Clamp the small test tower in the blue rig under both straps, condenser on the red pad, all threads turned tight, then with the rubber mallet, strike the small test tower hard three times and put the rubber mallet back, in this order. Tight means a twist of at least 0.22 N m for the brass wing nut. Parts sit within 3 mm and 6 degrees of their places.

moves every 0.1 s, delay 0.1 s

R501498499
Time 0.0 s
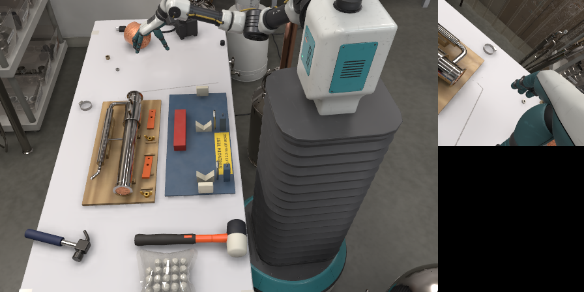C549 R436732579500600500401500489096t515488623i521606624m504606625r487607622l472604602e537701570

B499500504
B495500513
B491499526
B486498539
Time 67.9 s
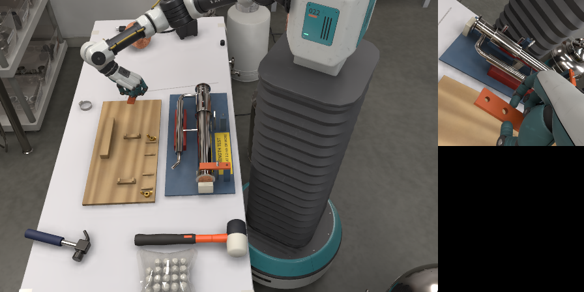C549 R424747527500600500600500491013t518526608i519562609m507545562r490542556l478542551e472671547

B510531437
B512534429
B513536425
B514539421
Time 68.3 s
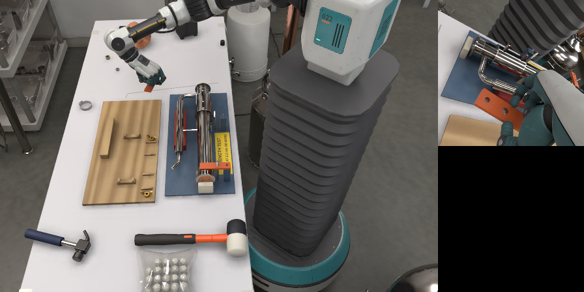C549 R441746543500600500596500474013t517526608i519562609m507545562r490543556l478542551e490671555

B514539421
B514538422
B514536426
B512533431
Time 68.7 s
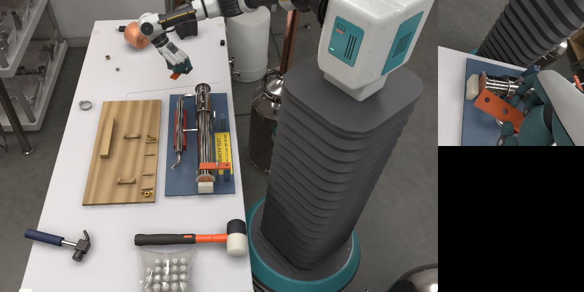C549 R467746560500600500588500452013t517526608i519562609m507545562r490543556l478542551e517671560

B511530438
B508525449
B507519460
B504513471
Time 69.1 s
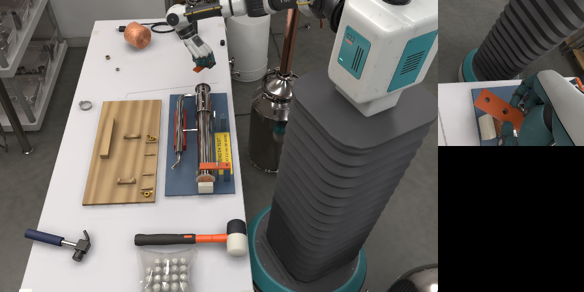C549 R488746568500600500578500437013t517526608i519562609m507545562r490543556l478542551e538671559

B502507485
hold
hold
hold
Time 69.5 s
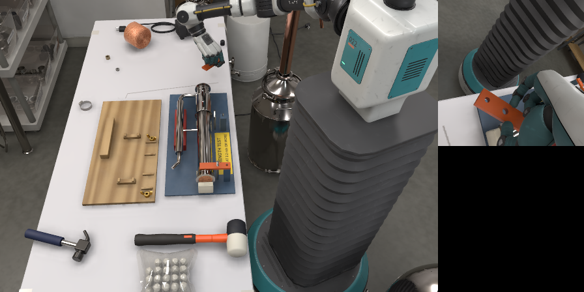C549 R495746571500600500574500433013t517526608i519562609m507545562r490543556l478542551e544671558

hold
hold
R501497475501509500500
R501498453501518501500
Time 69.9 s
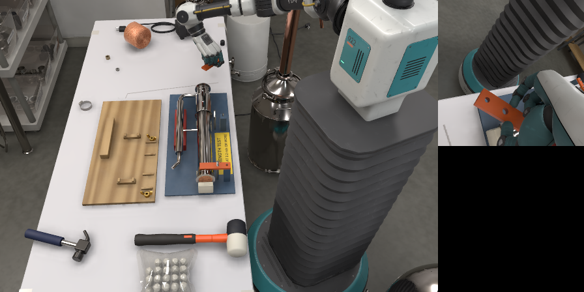C549 R495746571500600500574500433013t517526608i519562609m507545562r490543556l478542551e544671559

R502498439501523501500
R502498438500524500500
R501498438500524500500
R500498438499525500500
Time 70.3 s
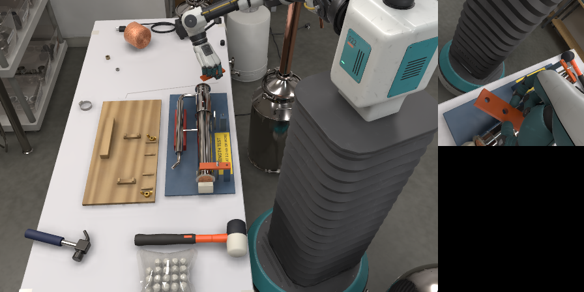C549 R495747551499600502554502416013t517527608i519562609m507545562r490543556l478542551e550662565

R500498438500525501500
R500501439500524501500
R501511443500522501500
R500519449500520500500
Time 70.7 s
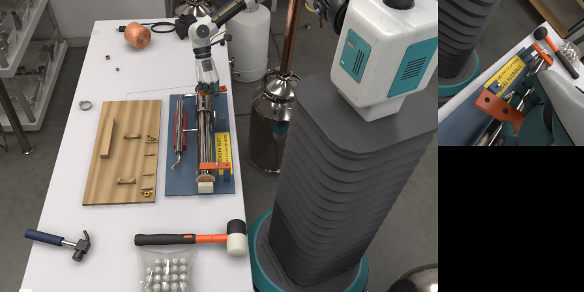C549 R495748525500600503521503402013t517527608i519562609m507545562r490543556l478542551e553660567

R499515466499513501500
hold
R499499497500501501500
hold
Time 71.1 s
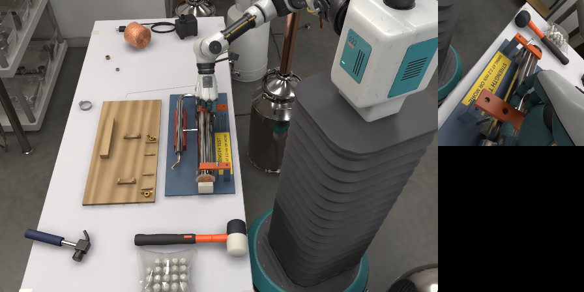C549 R495753514500600502506502400013t517527608i519562609m507545562r490543556l478542551e558672564

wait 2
R500498499
hold
R499499500
R498499500
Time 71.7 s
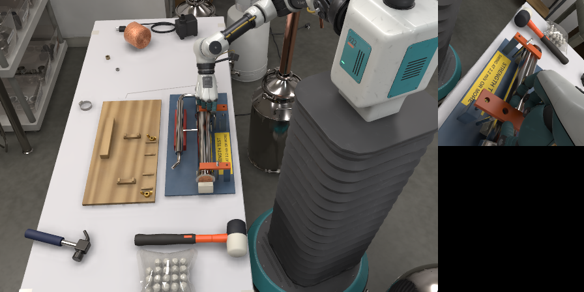C549 R495753514500600502506502400013t517527608i519562609m507545562r490543556l478542551e558672564

hold
hold
hold
R501500499500502501500
R501502500500503501500
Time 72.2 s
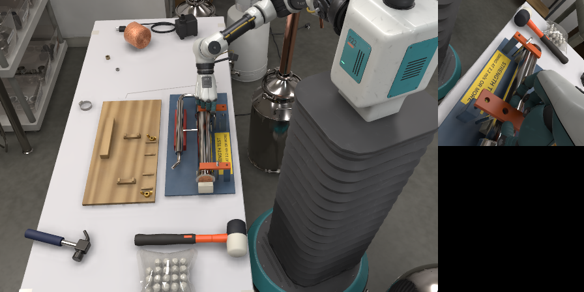C549 R494753514500600502506502400013t517527608i519562609m507545562r490543556l478542551e558672564

R501504500500503501500
R500505499
R500506498
R500506498
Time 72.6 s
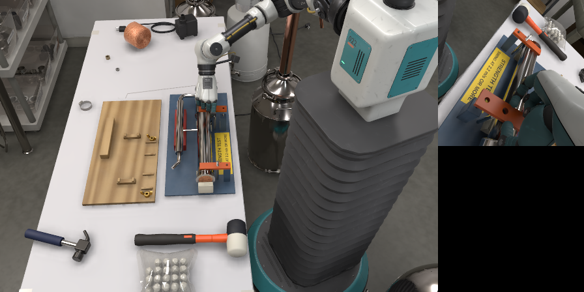C549 R495755514499600502503502400013t517527608i519562609m507545562r490543556l478542551e559673564

R500507499
R500508499
R500509499
R500508499
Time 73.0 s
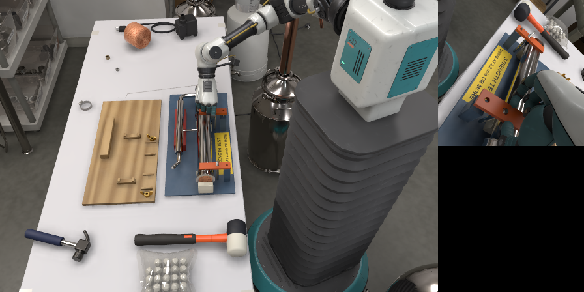C549 R495758514499600502503502400013t517527608i519562609m507545562r490543556l478542551e560678561

R501508499
R501507499
R500504499
hold
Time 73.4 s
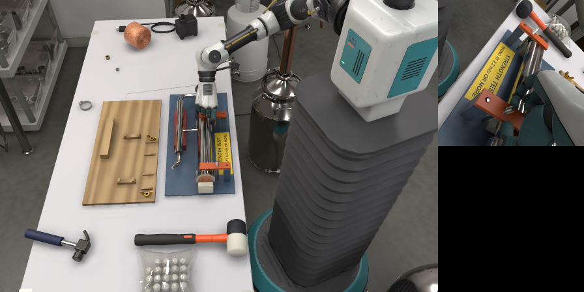C549 R495762514499600502503502400013t517527608i519562609m507545562r490543556l478542551e561682558

hold
hold
Rt499507497i501490495
Rt500499500i500499500
Rt500498500i500502500
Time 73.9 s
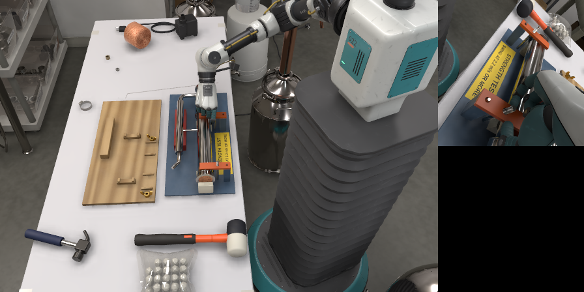C549 R494763514499600502503502400013t517527608i519562609m507545562r490543556l478542551e562683558

Rt500495500i500504500
Rt499491500i499513499m500499503r500499502l500499501
Rt498491499i498514499m500499506r500496503l500498504
Rt499496499i498509499r500498506l500499503
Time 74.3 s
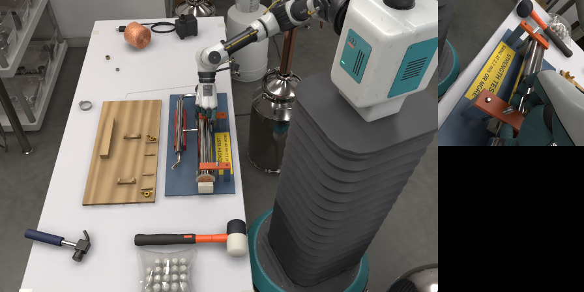C549 R494763514499600502503502400021t517521608i519568609m507545563r490543556l478542551e562683558

Rm500500506r500499504l501499505
R500496499t501501499i499499499m500500506r500500503l501499504
R500492499m500499505r500500502l501499504
R500485499r500500502l500500502
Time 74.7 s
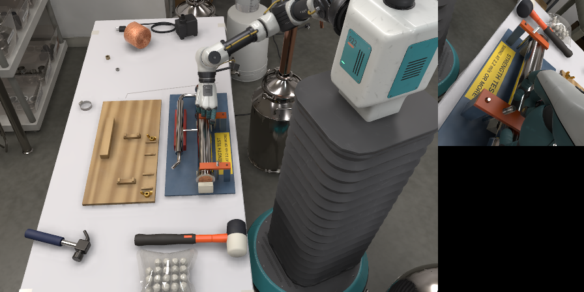C549 R494762514499600502503502400029t516517607i517577608m507544572r490540562l479539557e561682559

R500479499r500500502l500500502
R500471500r500500502
R500464500r500500502
R500467499m500500501r500500502
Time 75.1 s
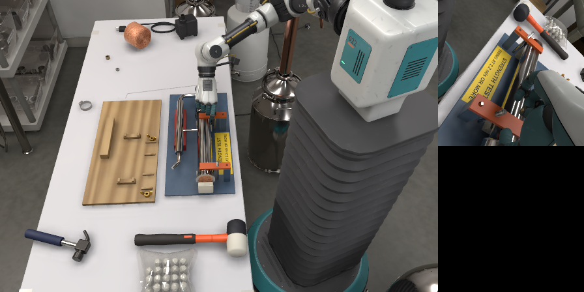C549 R494755514499600502503502400028t517517607i516576607m507543574r490540564l479539559e559674563

R500481498
hold
hold
hold
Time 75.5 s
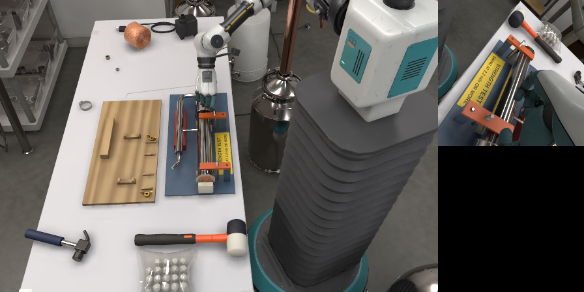C549 R494747514499600502503502400028t517517607i516576607m507543575r490540566l479539560e553659568

hold
Rt500499504i499503506
Rt502492512i498512514
Rt499482517i499523516
Rt496475512i500524509
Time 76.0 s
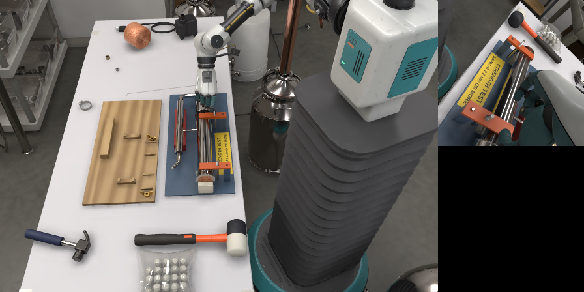C549 R494747514499600502503502400033t517515612i515581615m507543575r490540566l479539560e553659568

Rt498480504
Rt500489499
Rt501495499
hold
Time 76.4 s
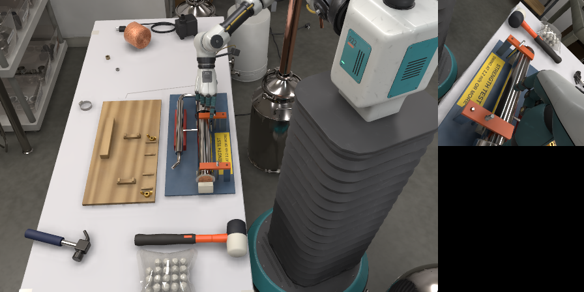C549 R494747514499600502503502400070t516489623i515605624m507543575r490540566l479539560e553659568

hold
R482493494500513500500t500511502i500495502
R464489489499525500500t500512502i500489502
R453491486499533500500t499514501i500489501
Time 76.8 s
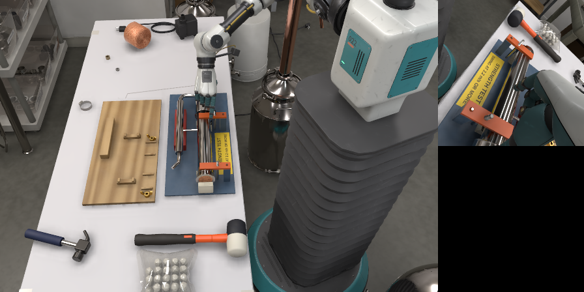C549 R493747514499600502498502400069t515490624i515604624m507543575r490540566l479539560e554660568

R453497486499534500500t499510500i500488500
R453504486500535500500t500509499i500490499
R452509486500535501500t500511500i500489500
R452516486500535501500t500511500i500488500
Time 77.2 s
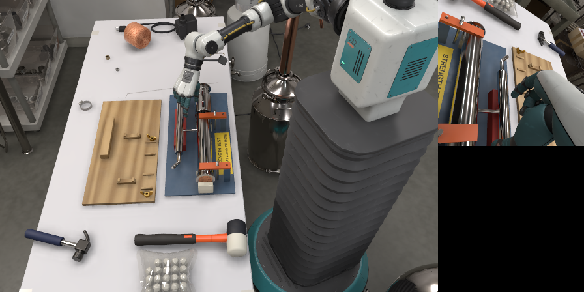C549 R474745509500600501455501411045t515506625i515588625m507543575r490540566l479539560e556679559

R452521486500534501500t500511500i500487500
R452525485500534500500t500509500i500488500
R453526485500535500500t500509500i500495500
R453526485501535501500t500507500i500495500
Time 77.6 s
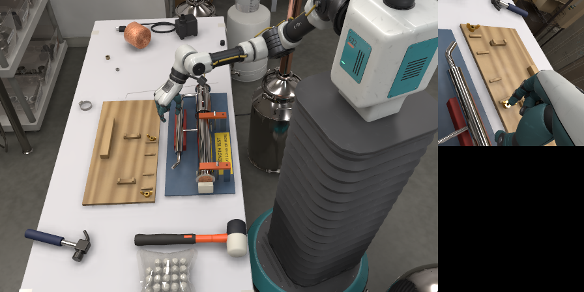C549 R455753504501600500420501440025t515518625i515573625m507543575r490540566l479539560e552700535

R457524486501532501500t501505499i501492499m500500499r500500499l500500499
R471515490501521501500t500502500i500497500m499500500r499500500l501500500
R488506495t501507498i501493498m500500499r500500499l500500499
Rt500499500i500502500m500501500r500500501l500500501
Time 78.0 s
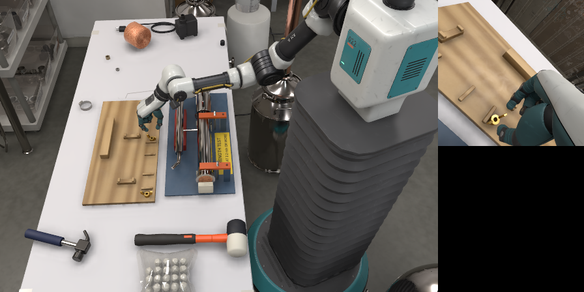C549 R439762499501600499403501477014t515526624i516566625m506543574r490540566l479539559e541705512

Rt500499500
Ri499504501m500500501
hold
Rl500500499
